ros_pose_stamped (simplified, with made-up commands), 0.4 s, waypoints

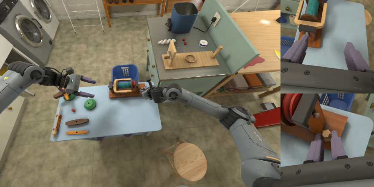R 557 -112 886, 60 24 -76, 37 -93 -1, 20. L 567 185 1016, -12 -76 -64, -99 15 0, 80. Base. Camera 220 -14 1565, 42 -10 -90, -22 -97 0
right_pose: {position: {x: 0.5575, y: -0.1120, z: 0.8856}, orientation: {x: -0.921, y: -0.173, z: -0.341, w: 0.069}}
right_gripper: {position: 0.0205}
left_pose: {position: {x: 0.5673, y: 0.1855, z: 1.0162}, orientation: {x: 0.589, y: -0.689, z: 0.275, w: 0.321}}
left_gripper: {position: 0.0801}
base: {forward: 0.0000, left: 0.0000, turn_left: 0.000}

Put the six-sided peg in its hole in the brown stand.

right_pose: {position: {x: 0.5576, y: -0.1121, z: 0.8819}, orientation: {x: -0.917, y: -0.177, z: -0.350, w: 0.071}}
right_gripper: {position: 0.0003}
left_pose: {position: {x: 0.5674, y: 0.1852, z: 1.0161}, orientation: {x: 0.590, y: -0.688, z: 0.275, w: 0.321}}
base: {forward: 0.0001, left: 0.0000, turn_left: 0.000}
